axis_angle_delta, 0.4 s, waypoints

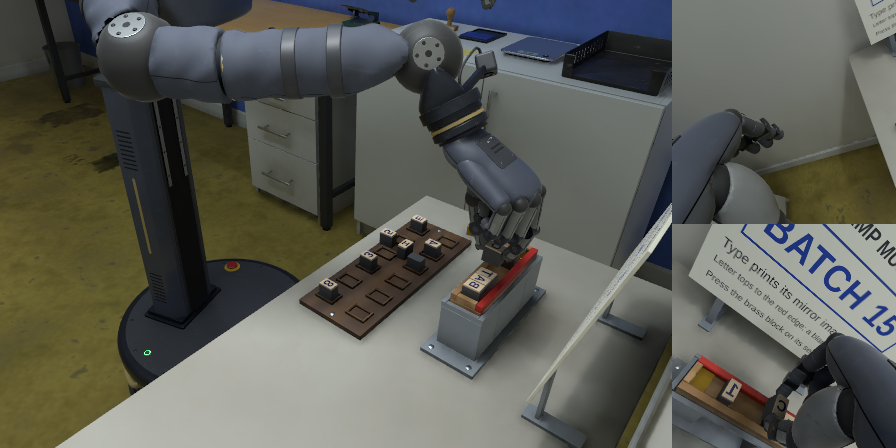R 709 -359 124, 0 1 -100, 96 -29 -1, 7, tips 15 32 124, 15 63 125, 6 44 63, -10 41 57, -22 41 52. L 545 4 315, 0 0 -100, -100 0 0, 96, tips 15 12 123, 21 -106 124, 4 -106 125, -13 -107 122, -28 -104 102. Base. Camera 748 -896 481, -34 77 -54, 91 40 0

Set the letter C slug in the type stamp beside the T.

right position: 0.3 0.0 -0.2; rotation: -0.53 -0.84 -0.10 0.5; gripper: 0.0; thumb: 0.1 1.4 -0.5; index: 0.2 -1.4 -0.4; middle: 0.0 0.1 -0.1; ring: -0.1 0.1 -0.1; little: 0.0 0.1 -0.1
left position: 0.0 0.0 0.0
